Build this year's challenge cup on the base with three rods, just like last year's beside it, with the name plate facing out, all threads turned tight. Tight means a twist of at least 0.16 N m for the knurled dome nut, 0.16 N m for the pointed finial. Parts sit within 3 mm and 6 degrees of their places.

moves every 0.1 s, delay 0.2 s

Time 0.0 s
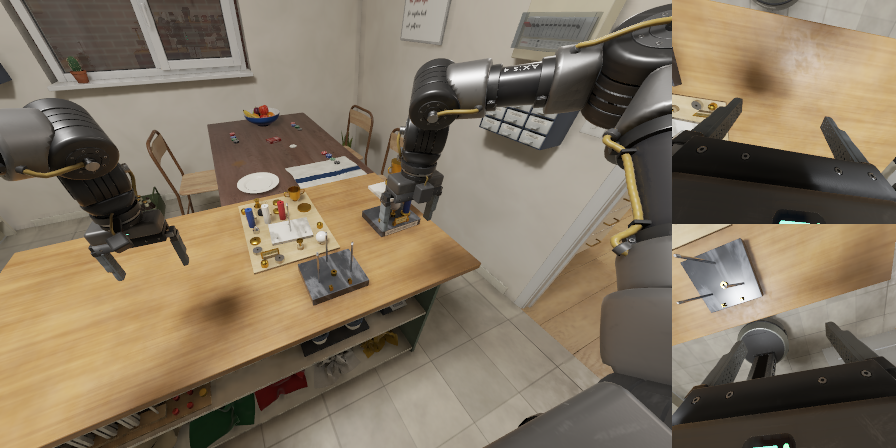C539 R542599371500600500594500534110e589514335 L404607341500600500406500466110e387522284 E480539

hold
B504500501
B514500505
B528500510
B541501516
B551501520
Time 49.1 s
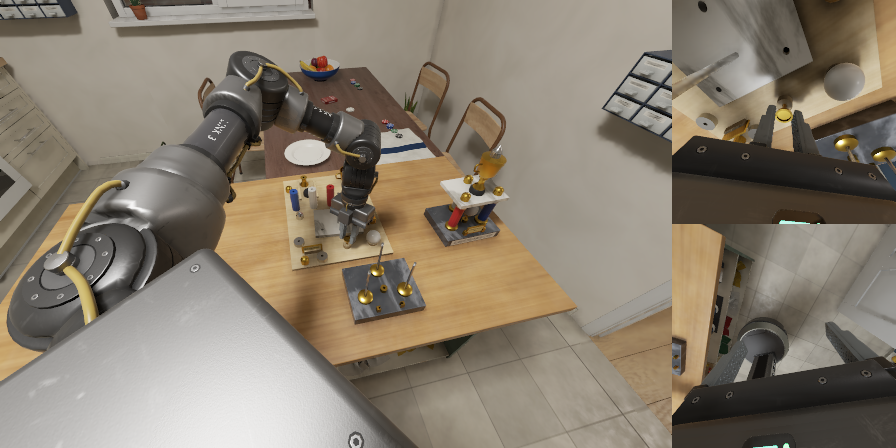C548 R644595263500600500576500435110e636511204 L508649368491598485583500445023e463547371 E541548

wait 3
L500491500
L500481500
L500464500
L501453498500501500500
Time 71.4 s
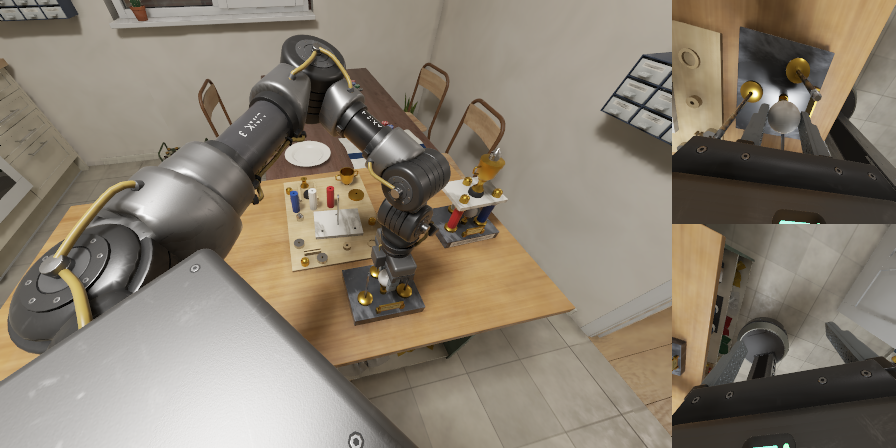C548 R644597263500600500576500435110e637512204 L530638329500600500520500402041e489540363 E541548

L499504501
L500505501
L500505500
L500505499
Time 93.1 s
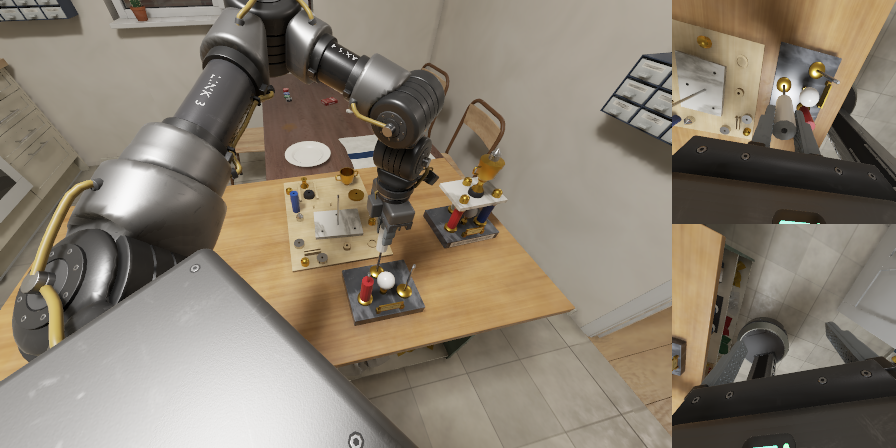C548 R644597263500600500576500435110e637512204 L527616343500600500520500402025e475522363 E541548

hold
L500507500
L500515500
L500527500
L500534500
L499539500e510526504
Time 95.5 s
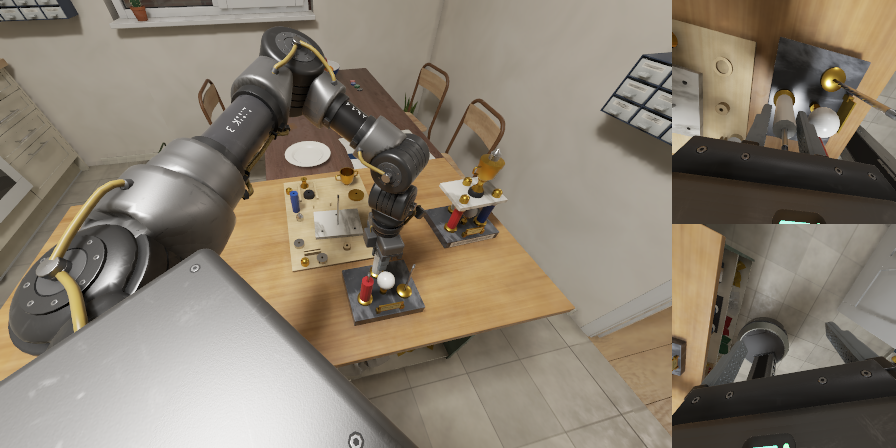C548 R644597263500600500576500435110e637512204 L527638343500600500520500402034e480536366 E541548

L499444501
L493451507e481465493
L485465516
L473484528499500500508
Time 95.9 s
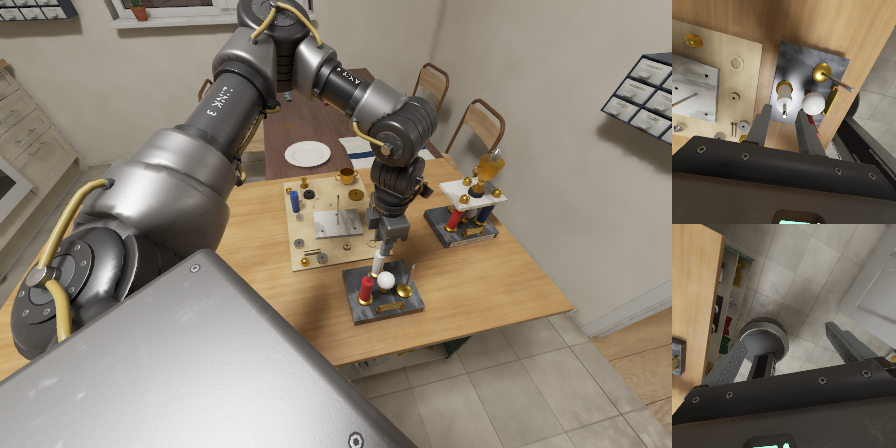C548 R644597263500600500576500435110e637512204 L527619343500600500520500402034e474523364 E541548

L463503539
L456515547
L453520550e452515506
L453520550e454514503
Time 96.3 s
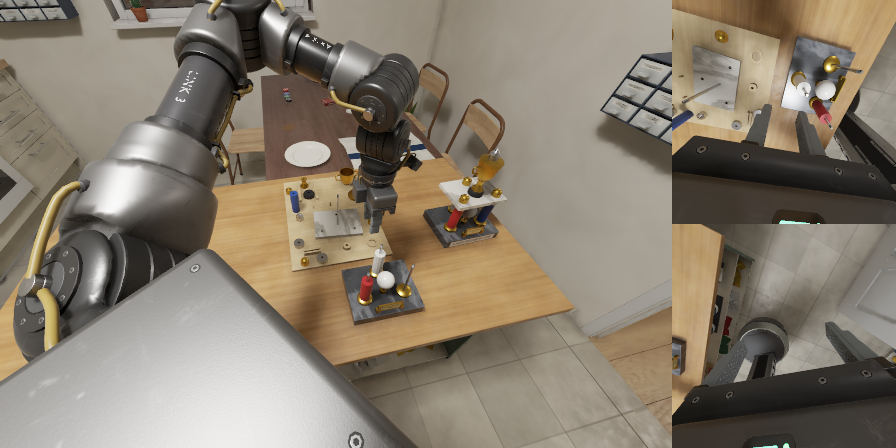C548 R644597263500600500576500435110e637512204 L516614355501600499520499402042e457523366 E541548

L454518549e457515501
L453519550
L453520550
L452520550501501501500
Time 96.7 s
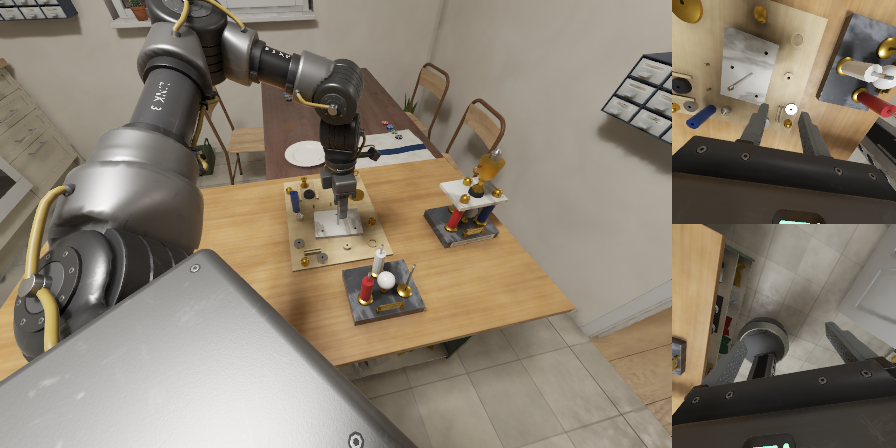C548 R644597263500600500576500435110e637512204 L496622376501600499520499402042e440529367 E541548

L452520550
L453519549e478522499
L457518547e485521500
L463516539e489519500
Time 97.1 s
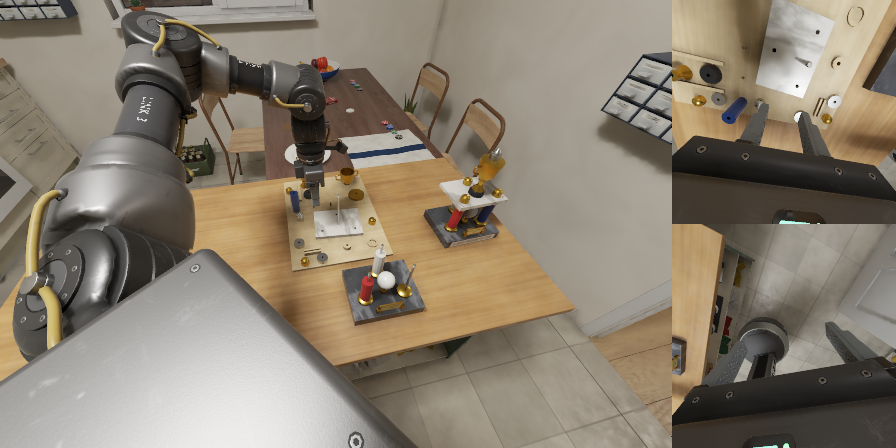C548 R644597263500600500576500435110e637512204 L477630395500600499519499402042e430537366 E541548

L473512529e494513500
L485506517
L495502507
hold
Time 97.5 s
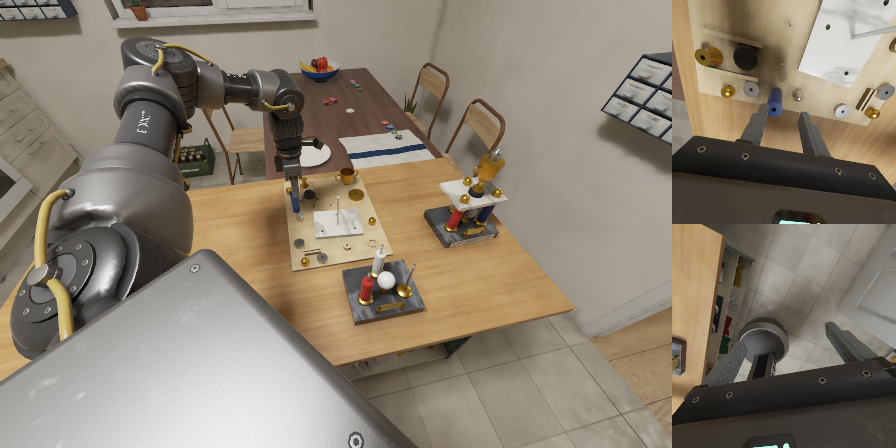C548 R644597263500600500576500435110e637512204 L466635407500600499519499402042e427542366 E541548

hold
L500499500
L500501501
L500507500
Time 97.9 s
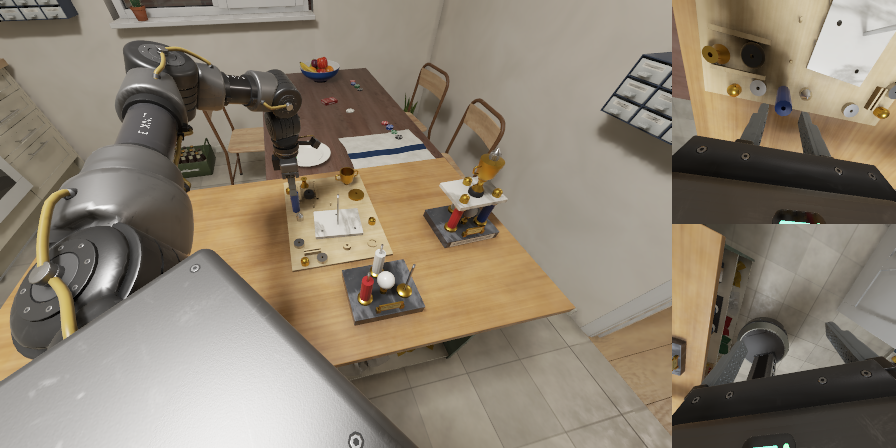C548 R644597263500600500576500435110e637512204 L466635408500600500519500402042e427542367 E541548

L500516500
L500525500e500516502
L500531500e501521503
L499527500
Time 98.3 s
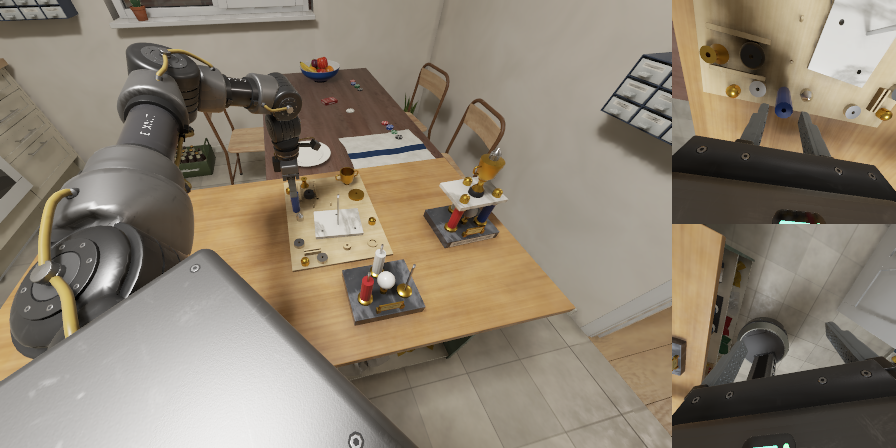C548 R644597263500600500576500435110e637512204 L466640408500600500519500402042e428545367 E541548

L500519500
hold
L501502500
hold
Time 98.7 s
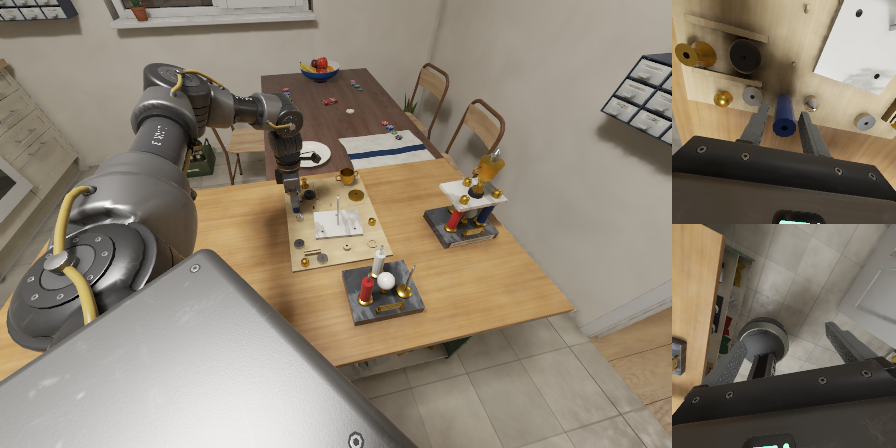C548 R644598263500600500576500435110e637512204 L466649408499600500519500402042e429551368 E541548

L500500500500500499493
hold
hold
L500500500500500500493
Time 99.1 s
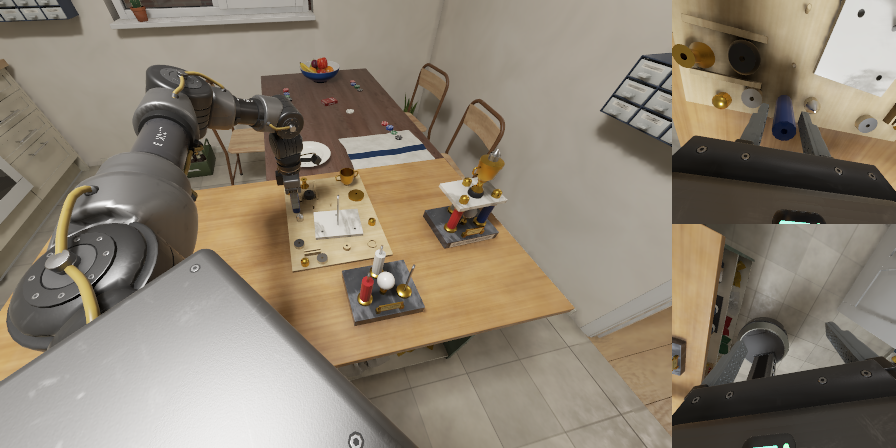C548 R644598263500600500576500435110e637512204 L466649408500600500520500402037e429551368 E541548

hold
L500500500500500500493
hold
L500500500500500500493
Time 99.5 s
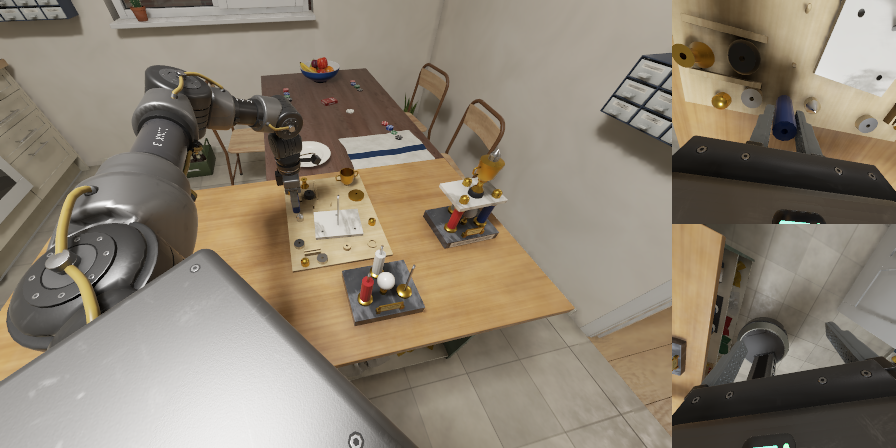C548 R644598263500600500576500435110e637512204 L466649408500600500520500402025e429551368 E541548

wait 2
L500492500500500500504
L500483500
L500468499
L502458497
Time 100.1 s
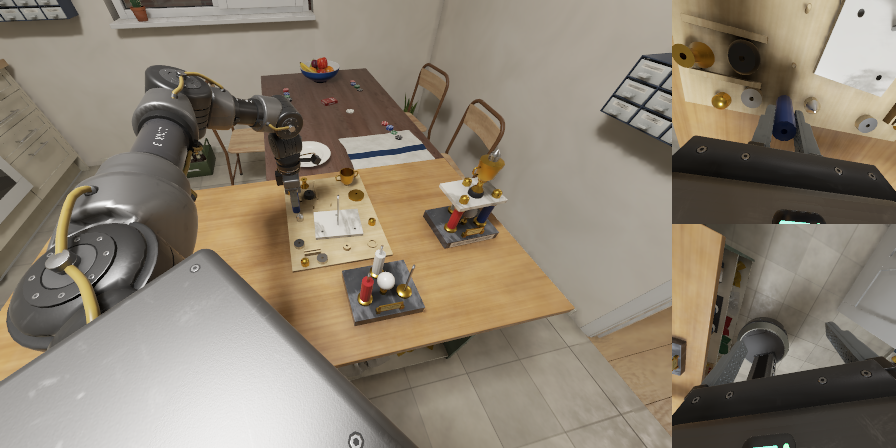C548 R644598263500600500576500435110e637512204 L466647408500600500519500402025e428550367 E541548

L509455490
L518458482500500501500
L530468470e505482499
L539475460e512478500
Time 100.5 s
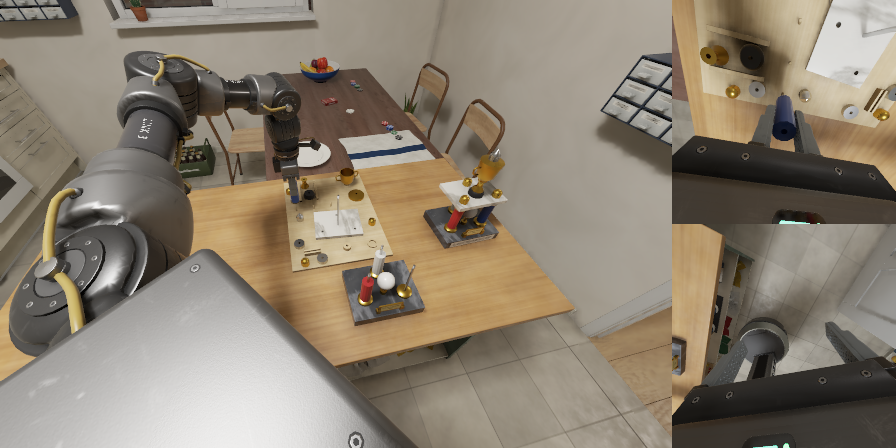C548 R644598263500600500576500435110e637512204 L469631405501600500520500402025e425543366 E541548

L545481453e517478501
L547482451e523479502
L548483451e529478502
L548483452e534478502
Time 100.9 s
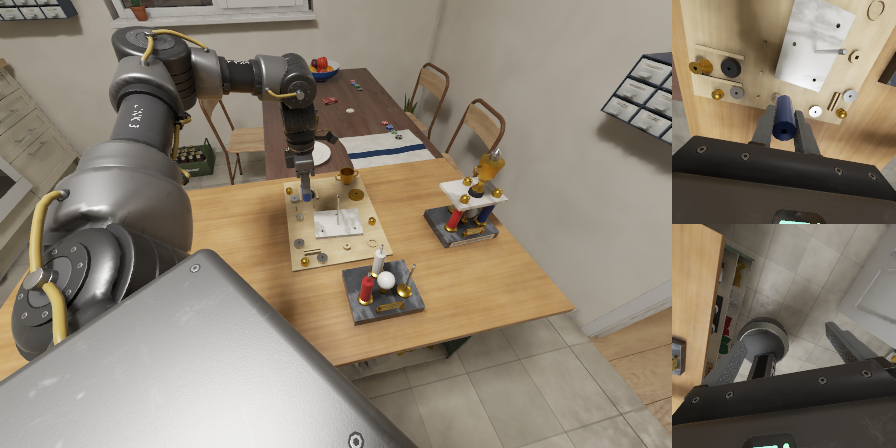C548 R644597263500600500576500435110e637512204 L482622391500600501520501402025e431535366 E541548

L548483451e538480501
L548483450e542482500
L547484451e544483498
L548483452e549475493
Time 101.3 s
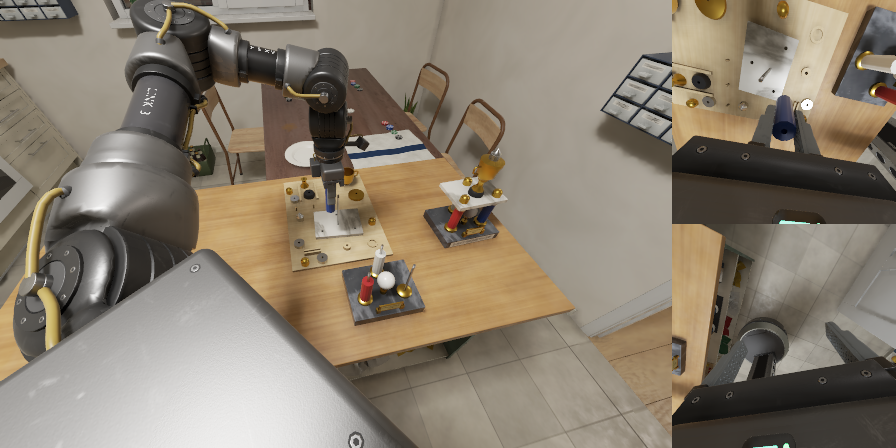C548 R644597263500600500576500435110e637512204 L503615370500600501520501402025e445527367 E541548

L547483452e550474490
L547482451e553476487
L547483450e553482485
L547484451e553485482
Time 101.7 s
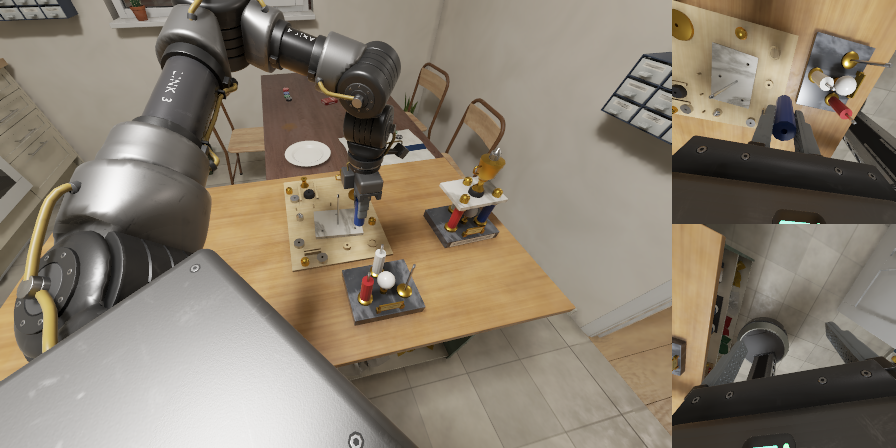C548 R644597263500600500576500435110e637511204 L518609354500600500520501402025e465518363 E541548

L545487455499499500500e551488480
L540491459
L530504469
L519515480
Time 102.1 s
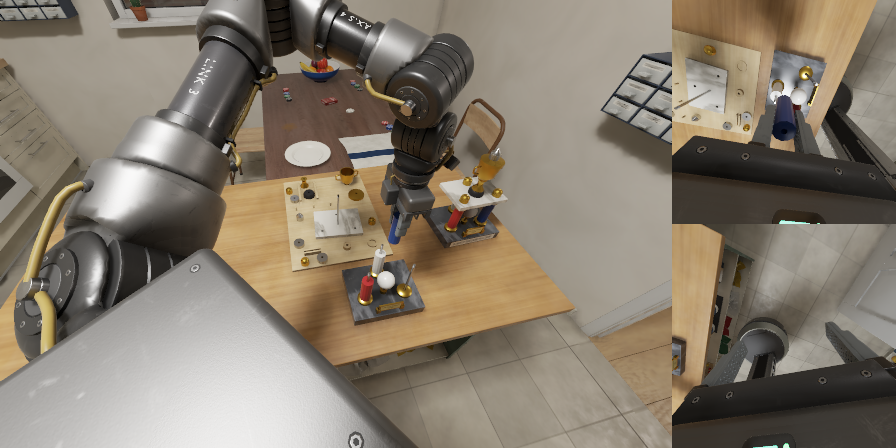C548 R644597263500600500576500435110e636511204 L536603336499600500520500402025e485512356 E541548

L509520491
L503517498500500499500
L500510500
L499504500
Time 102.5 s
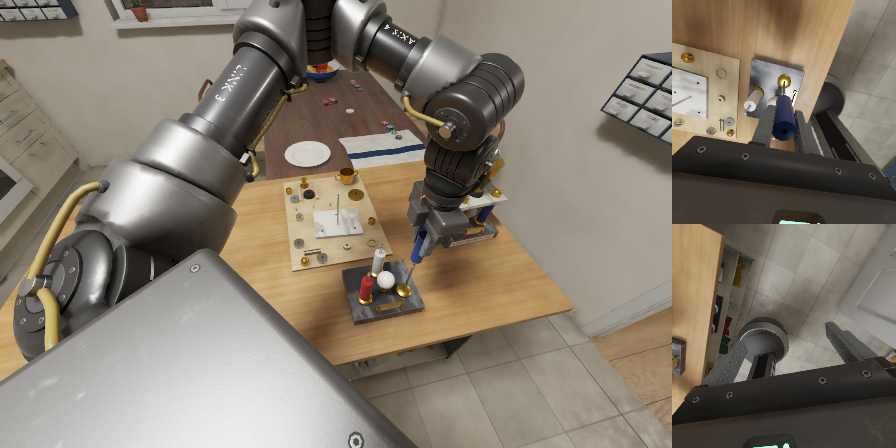C548 R644597263500600500576500435110e636512204 L543608329499600500521500402025e492517355 E541548

hold
hold
hold
L500501501
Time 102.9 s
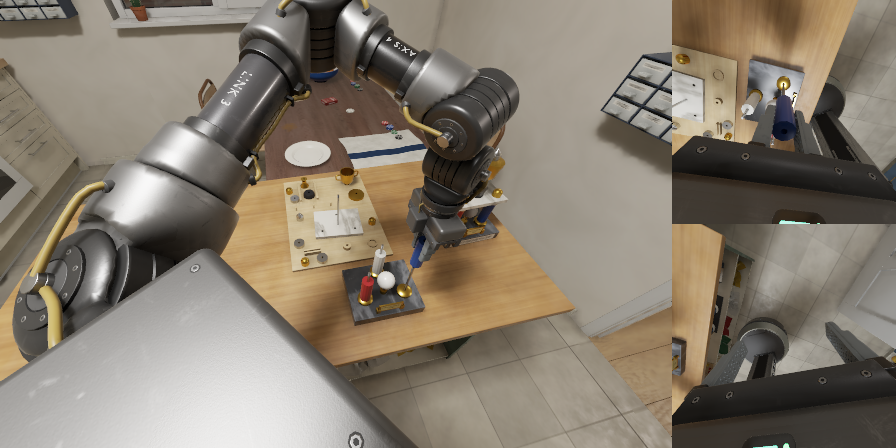C548 R644597263500600500576500435110e637512204 L543610329500600500520500402025e493518355 E541548

L499502501
L499504500
L500505500
L500506500
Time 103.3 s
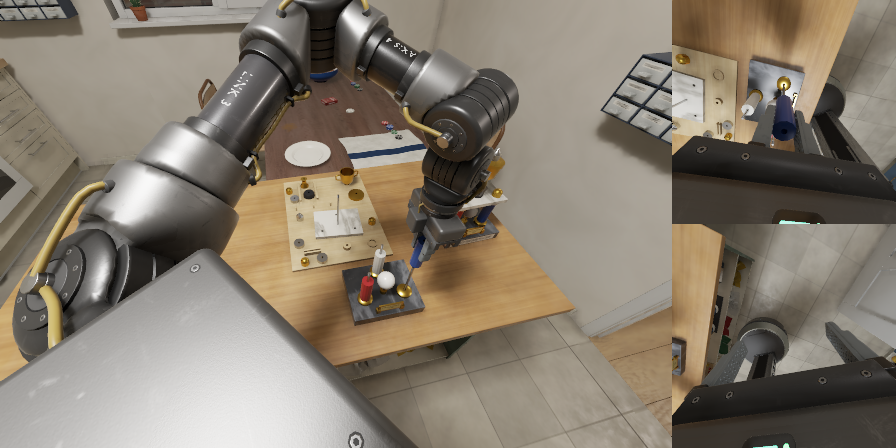C548 R644597263500600500576500435110e637512204 L543611329500600500520500402025e493518355 E541548

L500506500
L500506500
L500505500
L500505500
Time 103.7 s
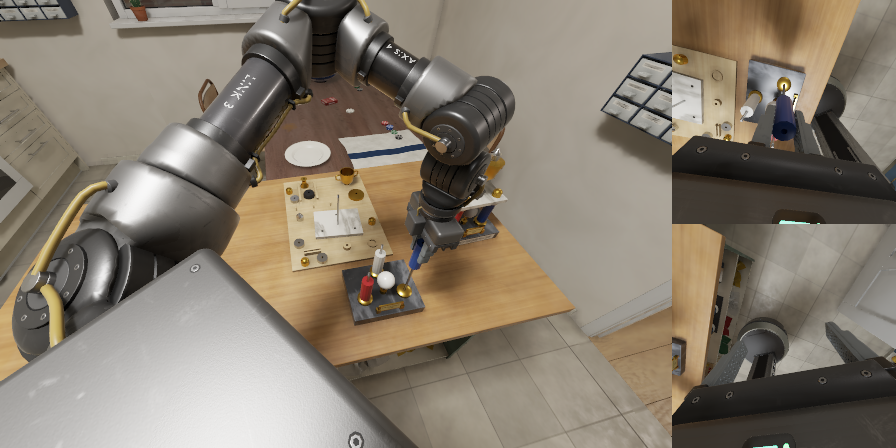C548 R644597263500600500576500435110e637512204 L543614329500600500520500402025e493520356 E541548

L500504500
L500503500
L500502500
hold
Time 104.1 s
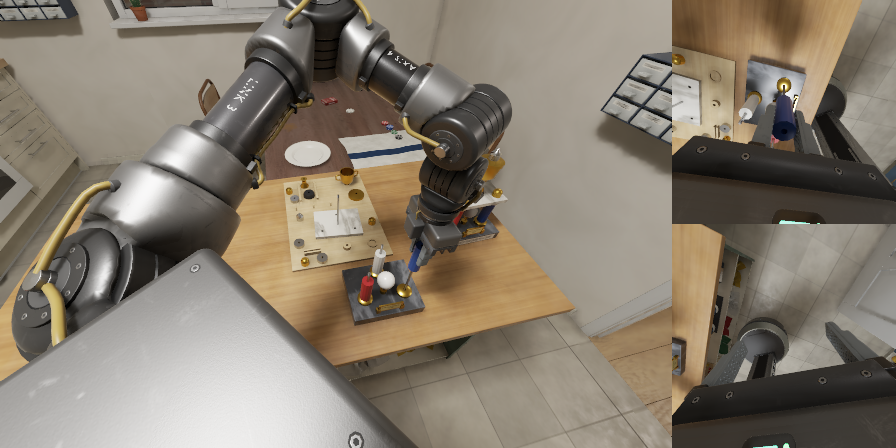C548 R644597263500600500576500435110e637512204 L543615329500600500520500402025e494521356 E541548

hold
hold
L499506499
L499515500
L499527500
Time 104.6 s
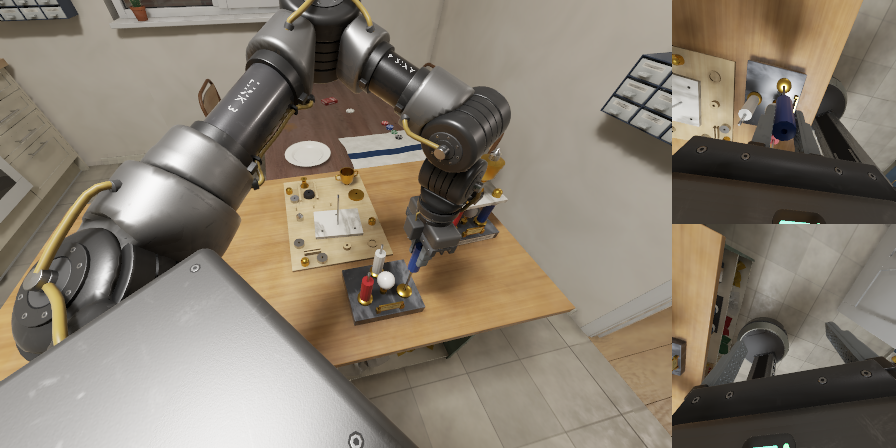C548 R644597263500600500576500435110e637512204 L543616329500600500520500402025e494522356 E541548

L500534500
L500539500e510526503
L500539500e510527502
L500535500e509525501
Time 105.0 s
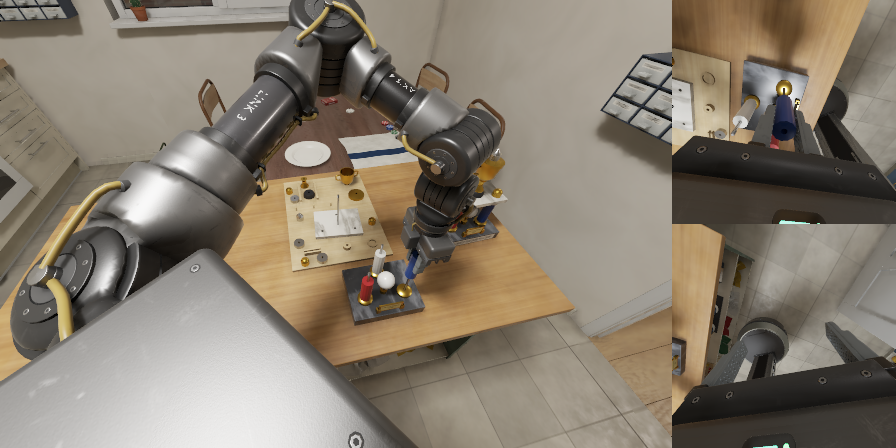C548 R644597263500600500576500435110e637512204 L543628329500600500520500402025e497530357 E541548

L500528500e506521501
L500518500
L500509500
hold
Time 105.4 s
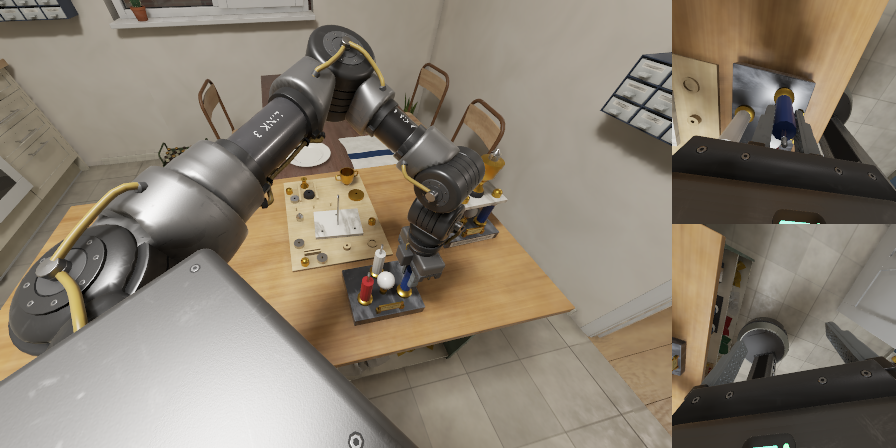C548 R644597263500600500576500435110e637512204 L543640329500600500520500402025e500538358 E541548

hold
hold
L499501500500500500510
L499501500500500500509
hold
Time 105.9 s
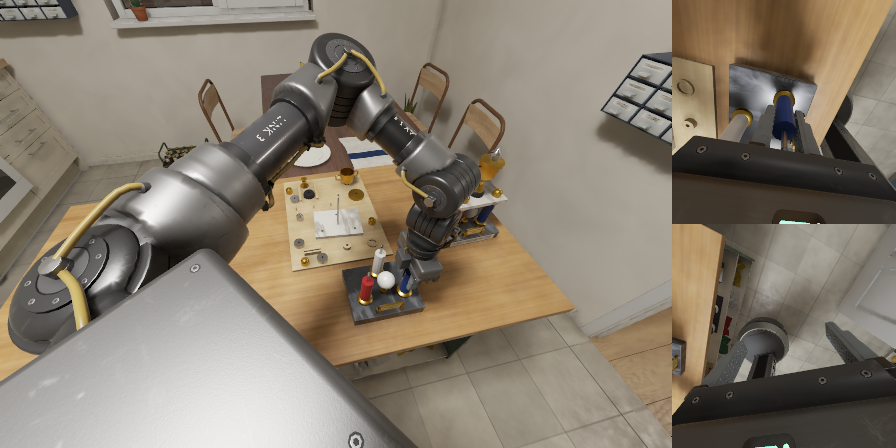C548 R644597263500600500576500435110e637512204 L543640329500600500520500402025e500539358 E541548

hold
L500496500
L500488500
L500475500
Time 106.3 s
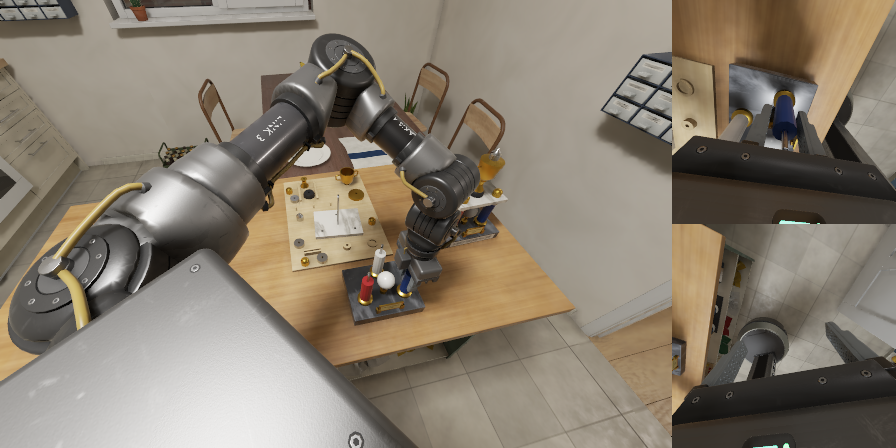C548 R644597263500600500576500435110e637512204 L543640329500600500520500402034e500539358 E541548

L500460500
L500449499
L499444500
L493453503500501500500e482464496
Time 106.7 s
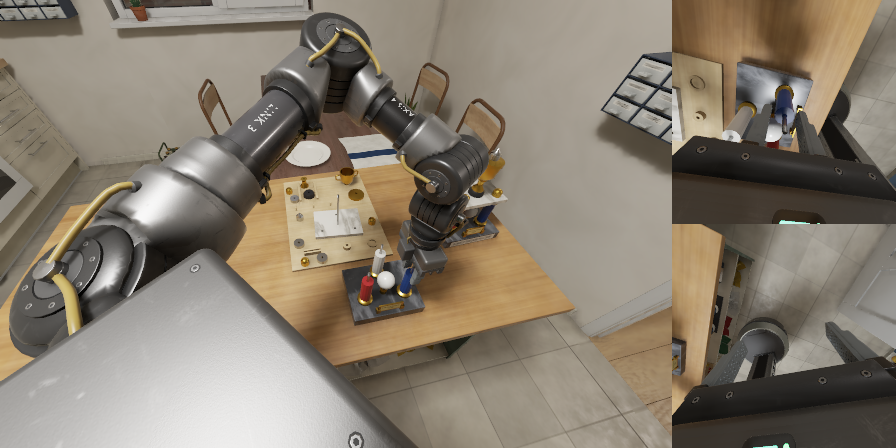C548 R644597263500600500576500435110e637512204 L543624329500600500520500402034e497529357 E541548

L483469510500502501500
L469491518500503501514
L457512526500504500500
L448526530500506500500
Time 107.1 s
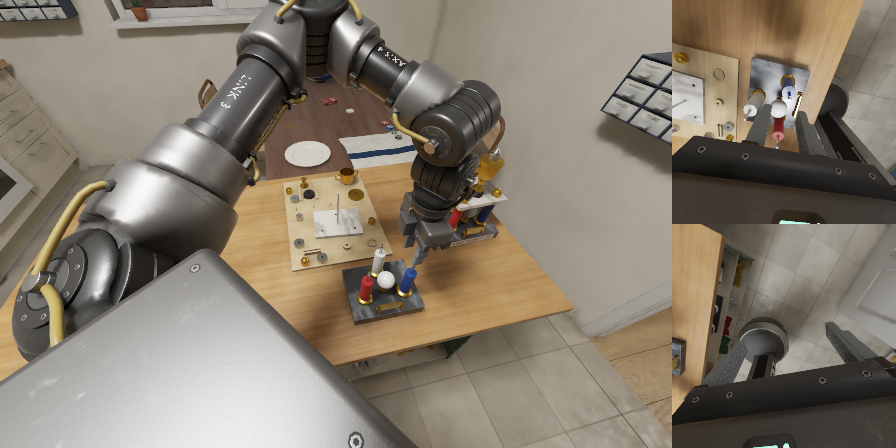C548 R644597263500600500576500435110e636512205 L537614333500600500518500402034e487519359 E541548

L445532532499506500500
L445532532500506500500e445522518
L445532531500506500500
L446531531500506500500
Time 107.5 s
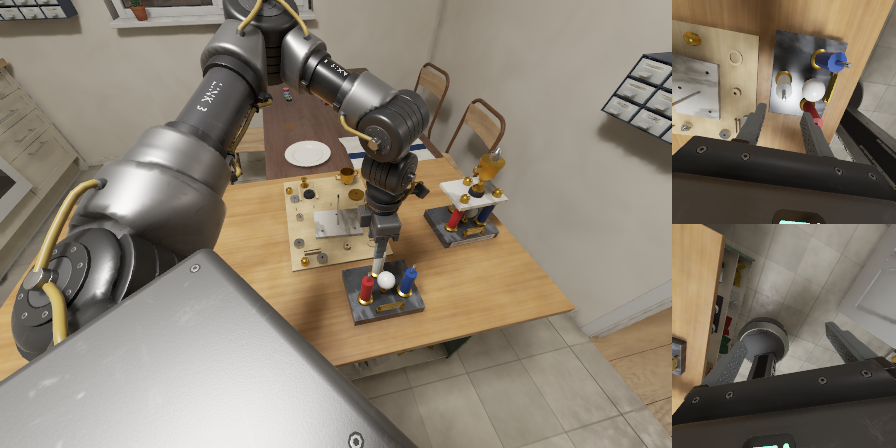C548 R644597263500600500576500435110e637512204 L515626346500600500510500400048e467528366 E541548

L445532531500506501500
L445533532501506501500e439534503
L444533532501506500500e438533498
L446531531500505500500e440534493
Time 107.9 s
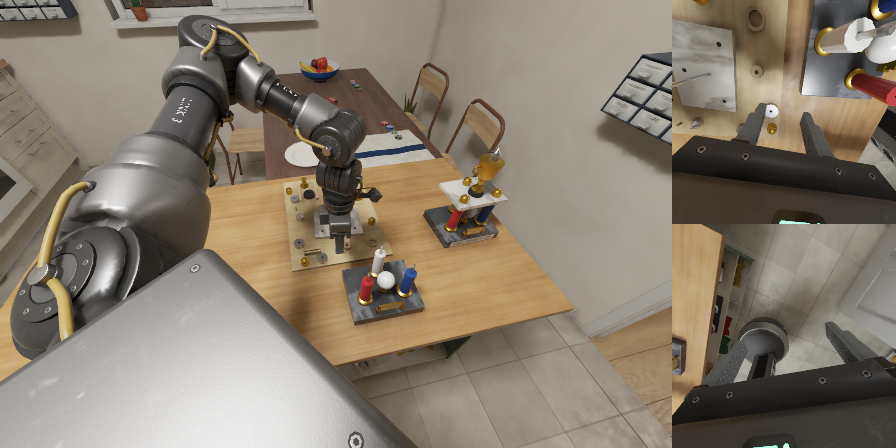C548 R644597263500600500576500435110e637511204 L494639358500600500501500400048e445538369 E541548

L448530530500505500500e444529489
L456526525500505500500e458521489
L468518518501504500500e470513491
L482510511e485505495
